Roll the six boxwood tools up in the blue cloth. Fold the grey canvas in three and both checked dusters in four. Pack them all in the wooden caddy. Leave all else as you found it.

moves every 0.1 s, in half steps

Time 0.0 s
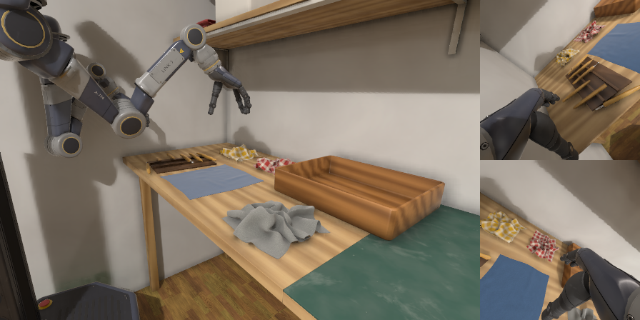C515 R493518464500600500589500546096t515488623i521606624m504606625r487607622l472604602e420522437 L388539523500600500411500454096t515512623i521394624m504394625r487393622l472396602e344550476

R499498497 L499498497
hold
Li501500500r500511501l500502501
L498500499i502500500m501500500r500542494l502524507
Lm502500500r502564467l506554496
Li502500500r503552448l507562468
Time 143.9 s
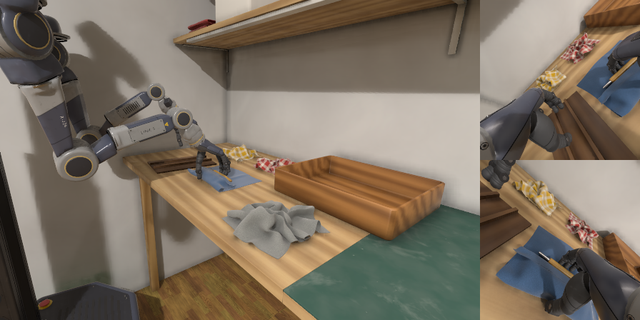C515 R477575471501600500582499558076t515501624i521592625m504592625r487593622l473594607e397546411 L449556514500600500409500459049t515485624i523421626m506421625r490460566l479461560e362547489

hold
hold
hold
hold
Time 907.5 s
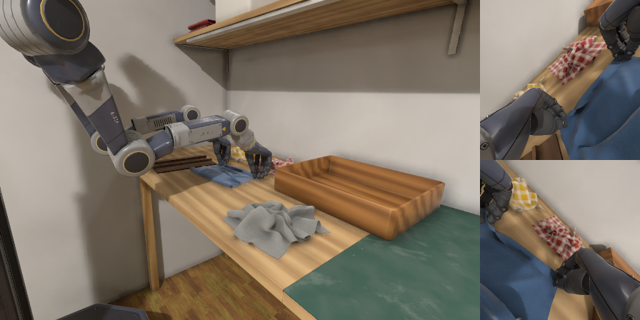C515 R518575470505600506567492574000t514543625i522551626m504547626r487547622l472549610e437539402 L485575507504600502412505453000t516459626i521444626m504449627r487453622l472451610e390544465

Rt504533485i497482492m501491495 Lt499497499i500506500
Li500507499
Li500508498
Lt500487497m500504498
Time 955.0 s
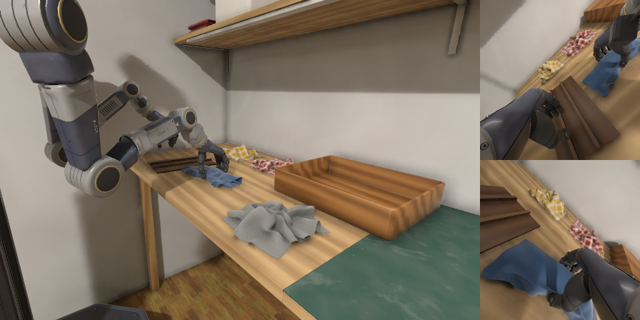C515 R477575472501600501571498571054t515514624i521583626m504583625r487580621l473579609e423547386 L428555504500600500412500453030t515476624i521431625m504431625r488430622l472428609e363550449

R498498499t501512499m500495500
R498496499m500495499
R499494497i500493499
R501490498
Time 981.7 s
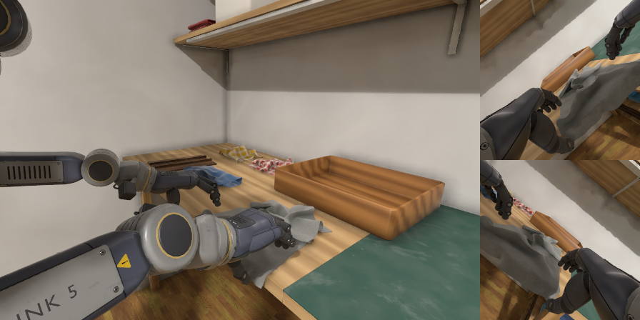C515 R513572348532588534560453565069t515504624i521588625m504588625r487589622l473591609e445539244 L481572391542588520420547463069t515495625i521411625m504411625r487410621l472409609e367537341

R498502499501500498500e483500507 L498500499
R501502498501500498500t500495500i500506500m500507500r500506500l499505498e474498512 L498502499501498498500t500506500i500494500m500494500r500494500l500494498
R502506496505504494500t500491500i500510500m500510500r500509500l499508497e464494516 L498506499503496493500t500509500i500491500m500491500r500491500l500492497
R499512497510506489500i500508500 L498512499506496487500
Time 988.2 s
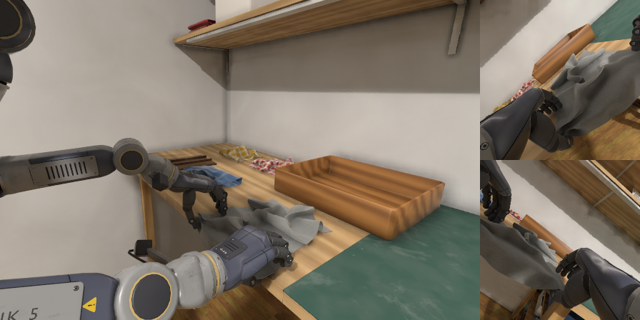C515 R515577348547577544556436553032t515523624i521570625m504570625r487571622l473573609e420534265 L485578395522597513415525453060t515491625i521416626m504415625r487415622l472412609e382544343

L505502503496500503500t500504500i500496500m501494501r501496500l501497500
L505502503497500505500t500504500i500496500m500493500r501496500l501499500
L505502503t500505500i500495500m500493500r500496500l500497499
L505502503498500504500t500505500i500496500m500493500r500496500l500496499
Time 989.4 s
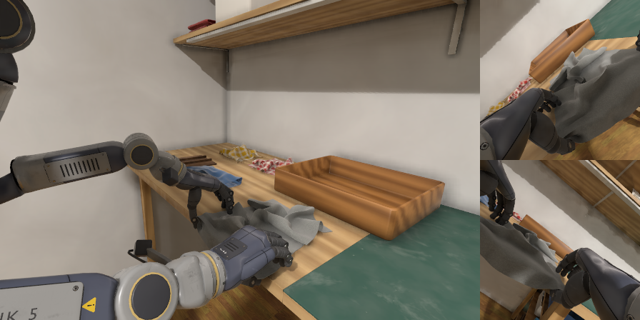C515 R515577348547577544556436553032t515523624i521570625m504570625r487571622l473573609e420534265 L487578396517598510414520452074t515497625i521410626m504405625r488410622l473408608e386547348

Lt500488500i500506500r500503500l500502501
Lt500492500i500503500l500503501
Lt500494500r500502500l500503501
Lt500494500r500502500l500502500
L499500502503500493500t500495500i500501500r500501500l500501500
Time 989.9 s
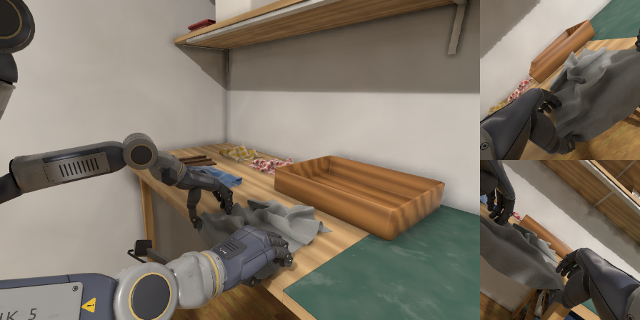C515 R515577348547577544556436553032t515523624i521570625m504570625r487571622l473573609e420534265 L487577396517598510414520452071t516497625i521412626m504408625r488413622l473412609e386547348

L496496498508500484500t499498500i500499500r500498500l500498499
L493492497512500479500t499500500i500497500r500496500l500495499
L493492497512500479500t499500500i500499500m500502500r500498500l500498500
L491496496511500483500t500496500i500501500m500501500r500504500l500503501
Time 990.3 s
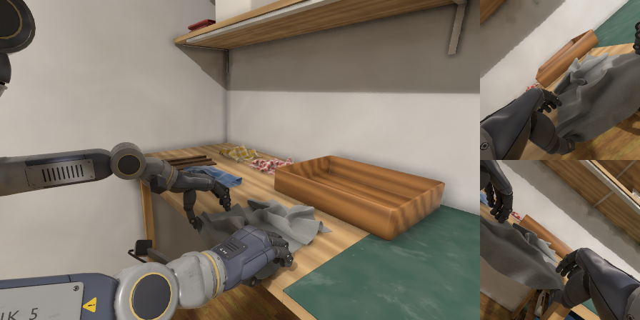C515 R515577348547577544556436553032t515523624i521570625m504570625r487571622l473573609e420534264 L486576396530594517418535454072t515497624i521411626m504409625r488411622l473408608e380543341

L491498496506500487500t500499500i500499500r500501500l500504501
L492500494504500491500t500495500i500503500m500505500r500502500
L491500496503500493500t500493500m500503500r500502500l500502500
L491500496503500493500t500499500i500499500m500501500r500501500l500501500
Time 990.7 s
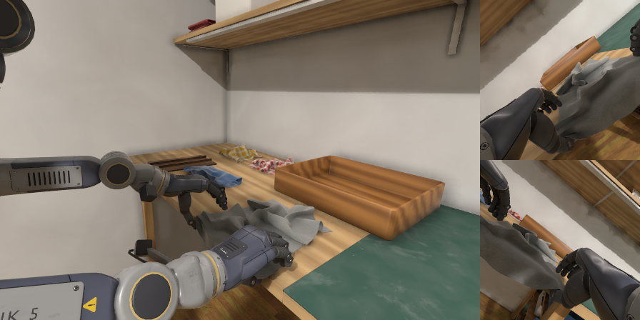C515 R515577348547577544556436553032t515523624i521570625m504570625r487571622l473573609e420534264 L485576395538590521421543456064t515492624i521413626m504413625r488414622l473413609e376540338

L492500494504500491500t500496500i500503500m500505500r500505500l500504500
L493502497506500492500t500496500r500505500
L493502497506500492500l500504500
L494500495505500489500t500496500i500503500m500505500r500504500l500504500
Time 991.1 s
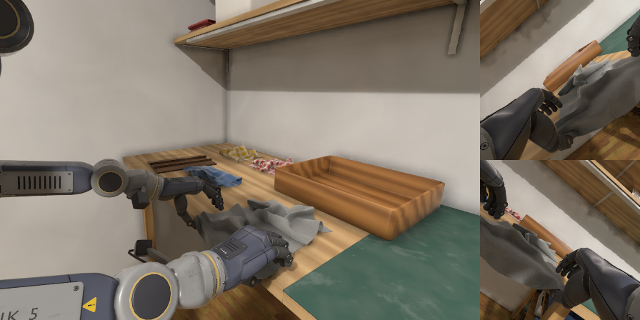C515 R515577348547577544556436553032t515523624i521570625m504570625r487571622l473573609e420534265 L483576394543587524424550458056t515488624i521416626m504417625r488419622l473417609e373538336

L492500494506500487500t500496500i500505500m500505500r500505500l500504500
L491502496508500488500t500496500i500504500m500505500r500505500l500504500
L491502496508500488500t500496500i500506500m500505500r500505500l500504500
L491502496507500486500t499496500i500505500m500505500r500504500l500504500
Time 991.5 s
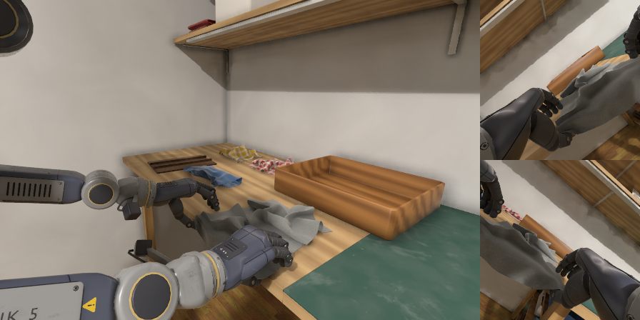C515 R515577348547577544556436553032t515523624i521570625m504570625r487571622l473573609e420534264 L482576393551581529429559461047t516484624i521421626m504423625r488424622l473422609e370536334

Rt500502500i500498500m500498500r500498500l500499500 L491502496508500484500t499496500i500505500m500505500r500504500l500504500
R499502497496500505500t500504500m500499500r500494500l500494500 L492502494505500489500t500496500i500506500m500505500r500504500l500504500
R499504497491500509500t500501500i500499500r500497500l500497500 Lt500496500i500507500m500505500r500505500l500504500
R499504497489500513500t500502500i500499500m500499500r500495500l500494500 L496498498t500496500i501507500m500505500r500504500l500504500
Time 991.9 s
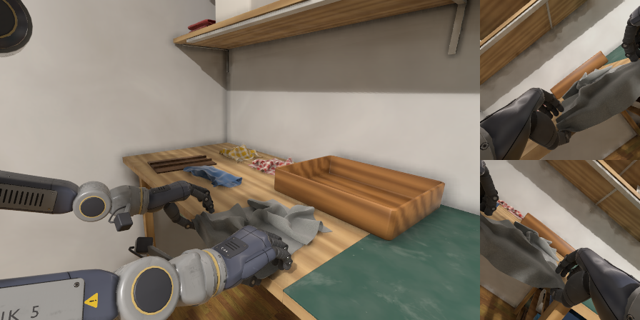C515 R514577348544579541558439555028t515526624i521569625m504569625r487567622l473569609e422535261 L480576393557576532434565463035t515479624i520428626m504430625r488429622l473427609e368534334

R499504497489500514500t501510498i500494499m500496499r500496500l500496500 L496498498t500495500i501506500m500505500r500505500l500505500
R499500497493502505500t500505500i500495500m500495500 L495498496t500495500i500505500m500505500r500504500l500505500
R495500496502502496500t500504500i500496500m500495500r500497500l500497500 L495496497t500495500i500505500m500505500r500505500l500505500
R494500495505500494500t499501501i500497500m500495500r500497500l500497500 L494496499t500495500i500505500m500504500r500504500l500504500
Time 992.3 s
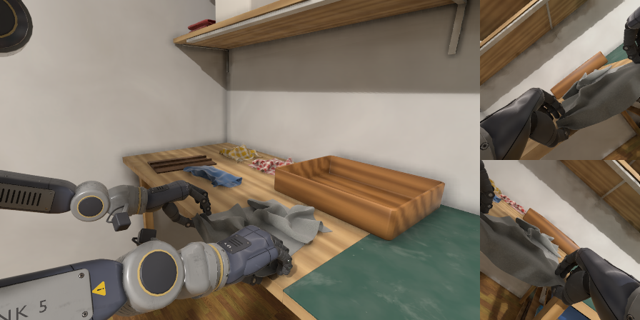C515 R514578347541583538561444556019t515531624i521564625m504566626r487563622l473565609e426536256 L480576392557576532434565463023t515474625i521435626m504436625r488435622l472433609e367533333

R491500496505498494500t500503500i500495500m500494499r500496500l500495500 L495498497t500495500i500505500m500504500r500505500l500504500
R493498497504500495500t500504500m500494499r500496500 L495498496t500495500i500504500m500504500l500504500
R495496496504500495500t500504500i500496500m500495500r500495500l500495500 Lt500495500i500504500m500505500r500505500l500505500
R495494496507500495500t500504500i500495500m500495500r500494500l500494500 L496498498t500495500i500507499m500505500r500505500l500506500
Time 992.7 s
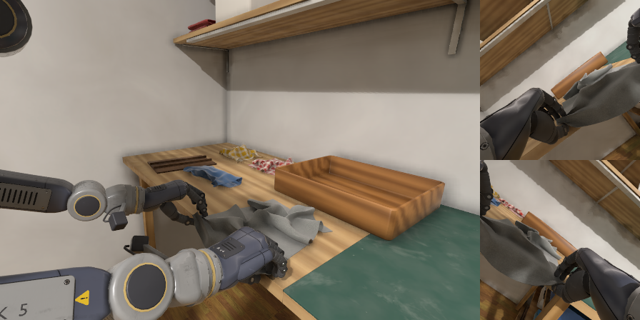C515 R513577346544580541558440555010t515535624i521559625m504560625r487558622l473560609e420533261 L479575391557576532434565463012t515468625i521440626m504441625r488440622l472438609e366533333

R495492496508500493500t500504500i500495500m500495500r500494500l500494500e469484532 L495498497t500495500i500507499m500505500r500505500l500506500
R497490496505500494500t500504500i500495500m500495500r500494500l500494500e476488526 Lt500494500i500507500m500505500r500505500l500506500
R497492496504500495500t500504500i500495500m500495500r500494500l500494500e486492515 L496500498t500494500i500506500m500505500r500505500l500506500
Rt500504500i500495500m500495500r500495500l500495500 Lt500493500i500507499m500505500r500505500l501506500
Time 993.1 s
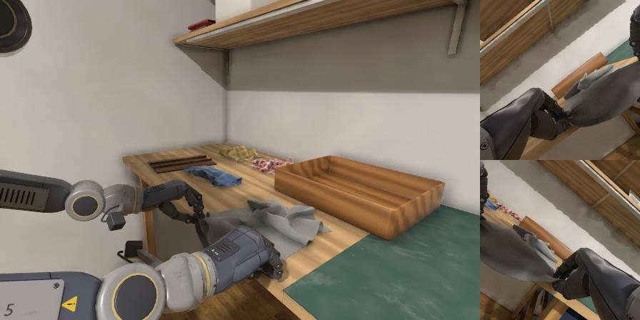C515 R512575346548576545555435552000t515539624i521554626m504554625r487550622l472552610e415530266 L478575391557576532434565463001t515463625i521447627m504447625r488447622l472446610e365532332

R500498500t500505500i500494499m500495500 L501498498t500493500i500507498m500505500r500506500l501505500
R500498500t500506500i500493499m500495500 L501496498t500491499m500505500
R500496500t500507499m500495499 Lt501487496i499508497m500502499
Rt501513495i499492497 Lt503476490i497514494m500505496
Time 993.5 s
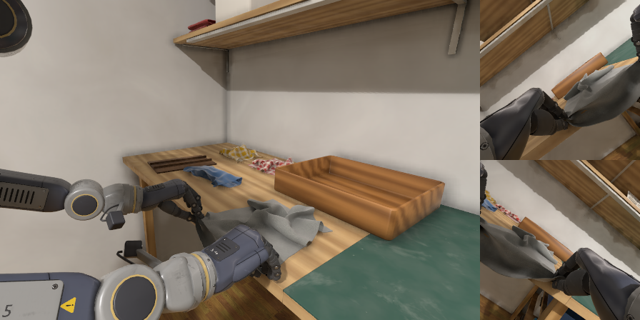C515 R512575346548575545555434551000t515539626i522551626m504550627r487547622l472549610e415530266 L478575391557576532434565463000t514462626i522448626m504451626r488452622l473451610e365532332

Rt502524490i498486495m500493496 Lt504466484i496520491m501508495
Rt503534484i497482492m501491494 Li497521491
hold
hold
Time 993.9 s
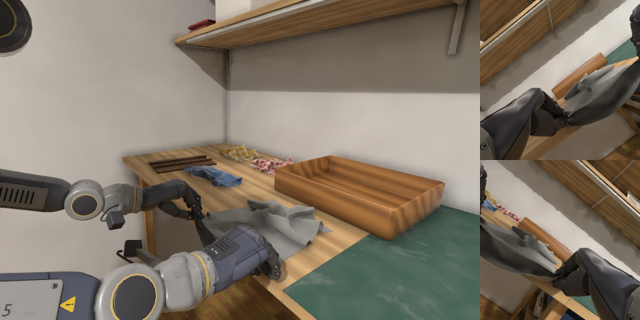C515 R512575346548575545555434551000t515541625i523550626m505549625r487547622l472549610e415530266 L478575391557576532434565463000t513458625i523447626m505452625r488452622l473451610e365532332

hold
Rm499492496
R501500498
L502498501
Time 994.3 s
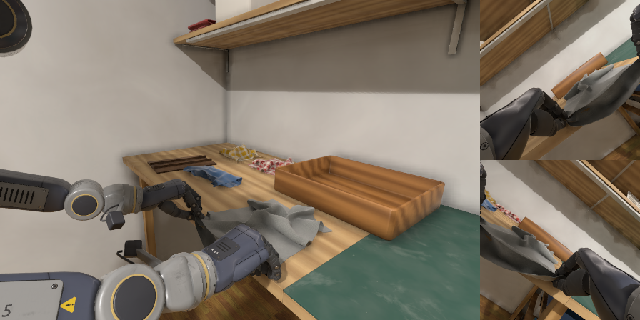C515 R512575346548575545555434551000t515542625i523550626m504548625r487547622l472549610e415530266 L478575391557576532434565463000t513458625i523447626m505452625r488453622l473451610e365532332

hold
R500500500
hold
R500498500
R500492500 L500494500
R502486501 L502486501
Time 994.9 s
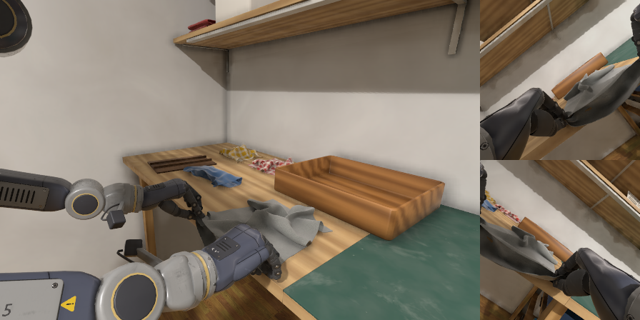C515 R512574346548575545555434551000t515542625i523550626m504548625r487547622l472549610e415530265 L478574391557576532434565463000t513458625i523447626m505452625r488453622l473451610e365532332

R502482501 L504482502
R502480501497500501500 L504480502499500502500
R502478501 L505476503
R502474501499500502500 L507472503499500502500
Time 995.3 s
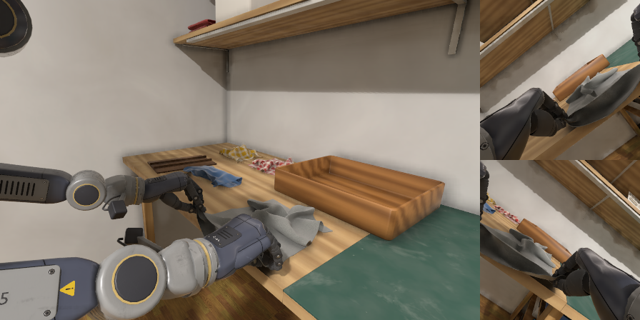C515 R513570346547576544556435552000t515542625i523550626m504548625r487547622l472549610e418531261 L479570392557576531433565463000t513458625i523447626m505452625r488453622l473451610e365532332

R505468503498500504500 L508468506498500504500
R511460505496500503500 L510462507498500504500
R514452509496500505500 L515452510497500505500
R517446511495500506500 L516446512497500507500
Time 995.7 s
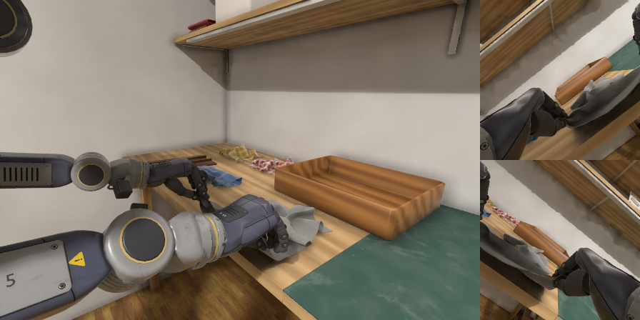C515 R514563347546578543557437553000t515542625i523550626m504548625r487547622l472549610e430535249 L481563393555578530432562462000t513458625i523447626m505452625r488453622l473451610e367534333

R518442513493500505500 L515444514496500509500
R517442515493500505500 L518444513496500509500
R517446515493500505500 L517444515497500507500
R516452512495500506500 L514450513497500507500
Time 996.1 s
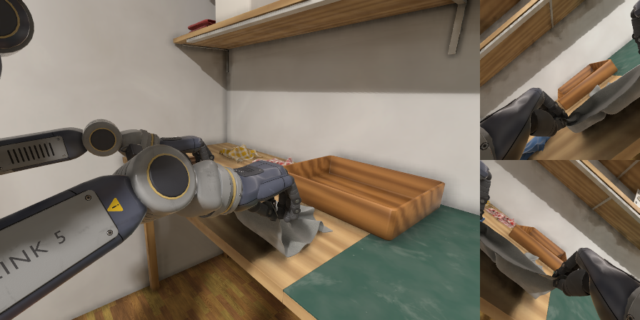C515 R518551349542582539560443556000t515542625i523550626m504548625r487547622l472549610e446541249 L485551396549582528428557460000t513458625i523447626m505452625r488453622l473451610e374539337

R512460508496500505500 L511462510497500505500
R508472506496500503500 L508472506498500504500
R503486504
L498494499
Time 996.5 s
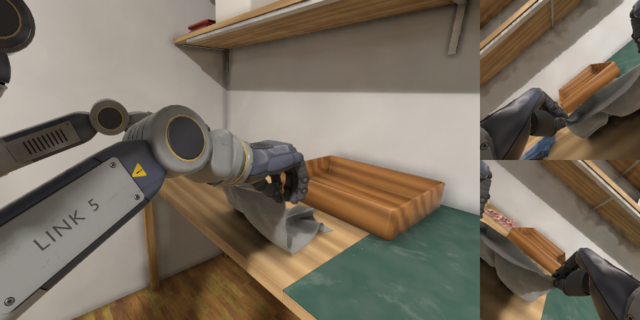C515 R521543351539585537562447558000t515542625i523550626m504548625r487547622l472549610e450545254 L487543398546585526426553459000t513458625i523447626m505452625r488453622l473451610e380543342

hold
hold
hold
hold
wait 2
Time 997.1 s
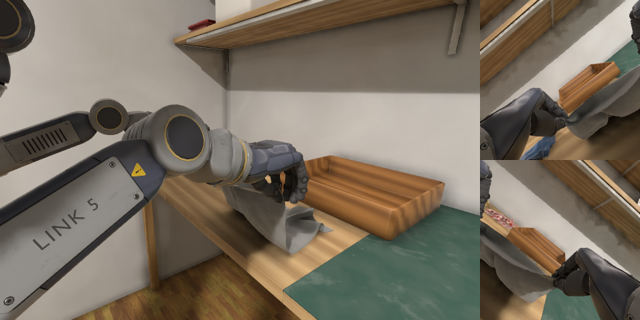C515 R521543351539585537562447558000t515542625i523550626m504548625r487547622l472549610e450545254 L487543398546585526426553459000t513458625i523447626m505452625r488453622l473451610e380543342

R501480498498500504500 L500482500497502501500
R503462499496498505500 L501462503496504505500
R504450502496496505500 L502450505497504505500
R506442501495496506500 L503444504497504507500
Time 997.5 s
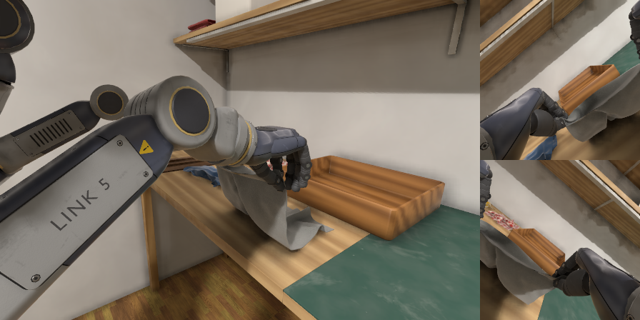C515 R521537351536586535562450560000t515542625i523550626m504548625r487547622l472549610e454547260 L487536398545586524424550459000t513458625i523447626m505452625r488453622l473451610e385547348

R504436500493496505500 L503436504497504507500
R504434502493496505500 L500434504497504507500
R502436501493496505500 L498436504496504509500
R501438498493498505500 L499438502496502509500
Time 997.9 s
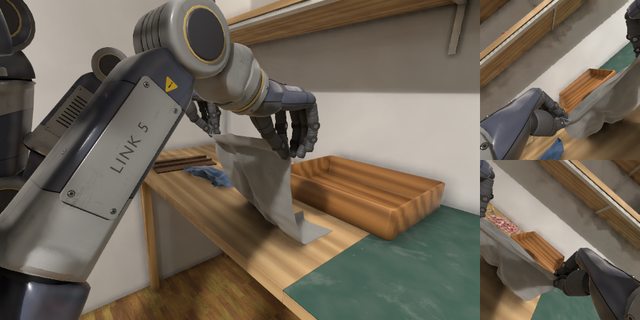C515 R522523352531590532562455564000t515542625i523550626m504549625r487547622l472549610e464550280 L488523399540589520420545460000t513458625i523447626m505452625r488453622l473451610e401550367

R500438496495500506500 L498438499496500509500
R498438495494500508500 L497438496496500509500
R495438496492500507500 L495438496496500509500
R494440495492500507500 L493440497496500509500
